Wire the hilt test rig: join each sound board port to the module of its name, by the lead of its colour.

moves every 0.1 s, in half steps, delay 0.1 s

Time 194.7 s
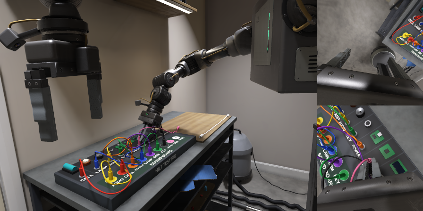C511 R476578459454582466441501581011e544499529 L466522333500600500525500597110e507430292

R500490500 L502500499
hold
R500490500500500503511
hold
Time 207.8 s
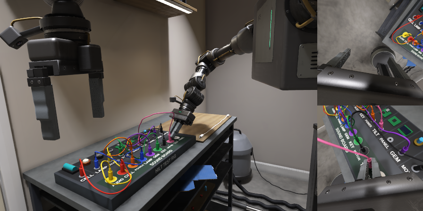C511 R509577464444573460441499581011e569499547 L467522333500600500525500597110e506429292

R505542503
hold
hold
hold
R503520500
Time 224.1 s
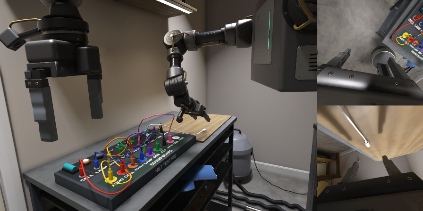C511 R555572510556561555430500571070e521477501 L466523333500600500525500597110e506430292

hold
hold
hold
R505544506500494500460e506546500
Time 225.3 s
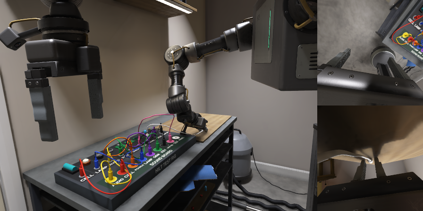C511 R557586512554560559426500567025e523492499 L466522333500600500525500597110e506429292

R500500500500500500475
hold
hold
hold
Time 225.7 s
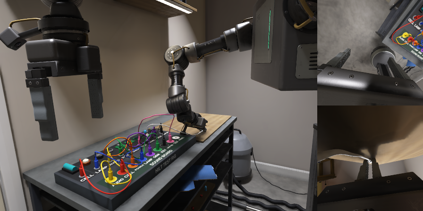C511 R557586512554560559426500567011e523492499 L466522333500600500525500597110e506429292

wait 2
R500484500
R499468498498500501500
R495446497489502509500e499432530
R492434494480504517500
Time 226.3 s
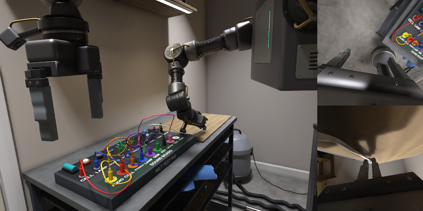C511 R556581511553563558426500567011e523486501 L466522333500600500525500597110e506429292

R485422486471506528500
R478420477465508533500
R464424468460508537500
R453436458459508538500
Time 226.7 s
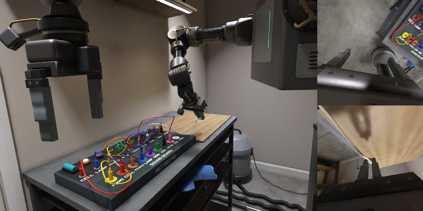C511 R552565507538584539429500571011e531462519 L466522333500600500525500597110e506429292

R446450449462506538500
R439462442463508540500
R436476439463508540500e563492564
R432486437462508541500e566524570
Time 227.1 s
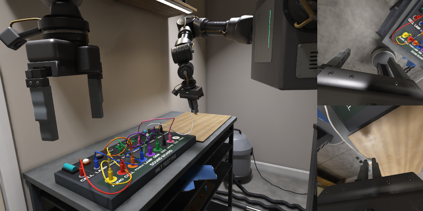C511 R540557496514598514433500574011e544452532 L466522333500600500525500597110e506429292

R429496437462506541500
R431504435463506543500
R431518435463508543500
R434530436463508543500
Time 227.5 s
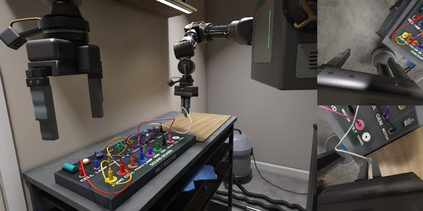C511 R526557483486598488436500577011e554461542 L466522333500600500525500597110e506429292

R444548448464506544500
R462560462466506543500
R479560481470508539500
R492548494477506531500
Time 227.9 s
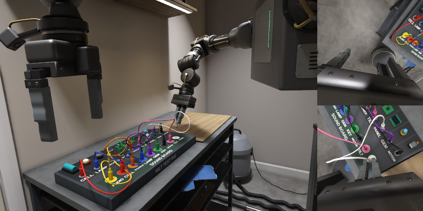C511 R517567474459585468440501580011e568482550 L466522333500600500525500597110e506429292

R498532501487504519500
R500518500
hold
R502506499
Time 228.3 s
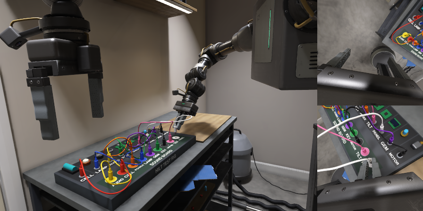C511 R516571475451580464441500581011e575489553 L466522333500600500525500597110e506429292

hold
hold
hold
hold
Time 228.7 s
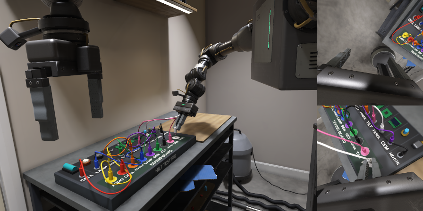C511 R517571475451580464441500581011e575489553 L466522333500600500525500597110e506429292

hold
hold
R500510500e495502497
R502520499e495508497
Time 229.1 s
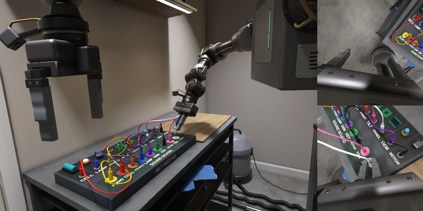C511 R517572475452580464441500581011e575489552 L466522333500600500525500597110e506429292

R502520499
R502516499
R500514500
R500516500
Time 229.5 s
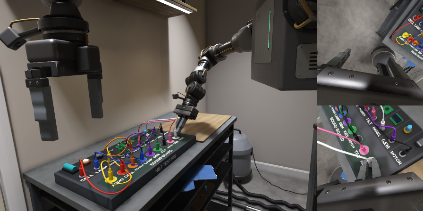C511 R517575474451580464441500581011e574491552 L466522333500600500525500597110e506429292

R501518502
R501524502
R501532502
R501540502
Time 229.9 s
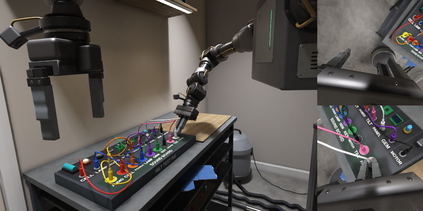C511 R517576474449578463441500581011e576492552 L467522333500600500525500597110e506429292

R503548503
R503554503
R503544500
hold
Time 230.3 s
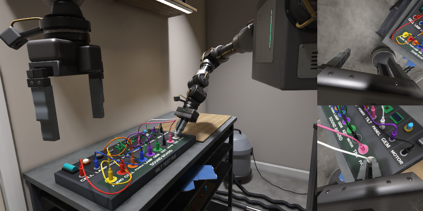C511 R517578475449577463441500581011e577494552 L467522333500600500525500597110e506429292

R504538502
hold
hold
R502520499
R500502500
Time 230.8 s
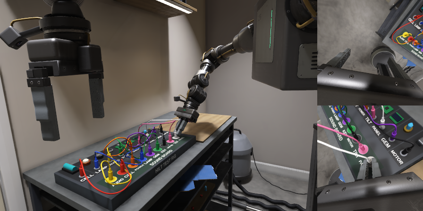C511 R517578475449578463441500581011e577494552 L467522332500600500525500597110e506429292

R499494498
R500490497
R502490499 L503498500
hold
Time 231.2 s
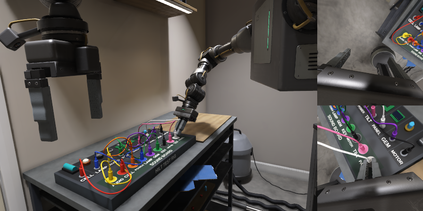C511 R517578475452580465441500581011e574493552 L466522333500600500525500597110e506429292

hold
hold
R502490499498500501513
hold
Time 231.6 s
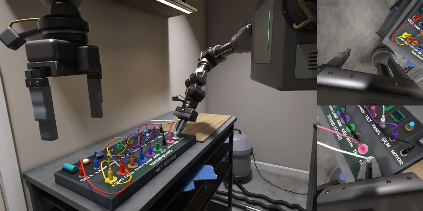C511 R517578475452580465441501581011e574493551 L466522333500600500525500597110e506429292

hold
R504498502
R501500502
R508490506
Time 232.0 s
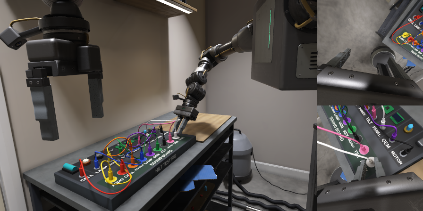C511 R517576474451580464441501581024e575492552 L466522333500600500525500597110e506429292

R517474514
R531454526e538458523
R537438537e555448527
R540428550503504497500
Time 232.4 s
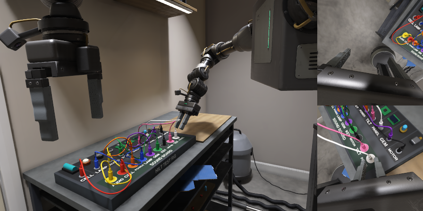C511 R522568479451580464441500581024e582485556 L466522333500600500525500597110e506429292

R541426562505508493500
R534430576506512492500
R528442587506514489500
R514458599508518488500
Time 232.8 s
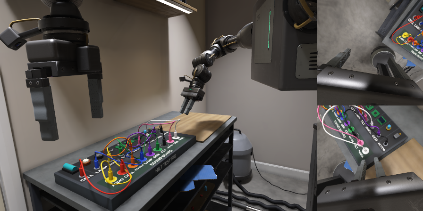C511 R529554493453583470447500585024e598474560 L466522333500600500525500597110e506429292

R501472605507518486500
R491484603507518486500
R489490591505518488500
R491494572506514489500
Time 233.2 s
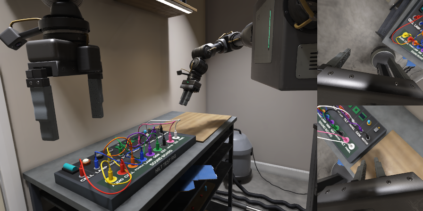C511 R528549513457588479458501591024e607471561 L466522333500600500525500597110e506429292

R493496553506512492500
R496496530e496490498
hold
R500500500500500500500
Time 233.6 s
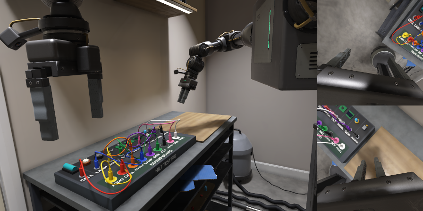C511 R528549520459590484463500593024e607469561 L466522333500600500525500597110e506429292

hold
R500500500
hold
hold
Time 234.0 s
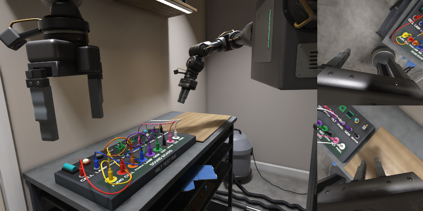C511 R528549520460590484463500593024e607469561 L466522333500600500525500597110e506429292

hold
hold
hold
hold
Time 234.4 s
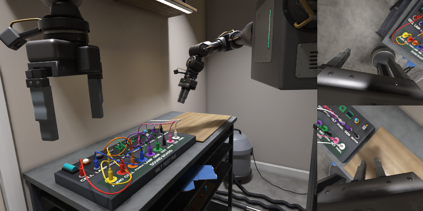C511 R528549520459590484463500593024e607469561 L466522333500600500525500597110e506429292

hold
hold
hold
hold
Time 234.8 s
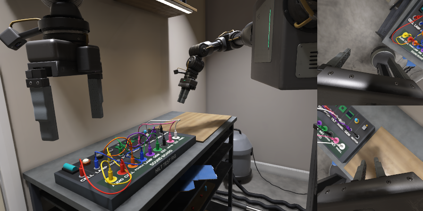C511 R528549520459590484463500593024e607469561 L466522333500600500525500597110e506429292

done
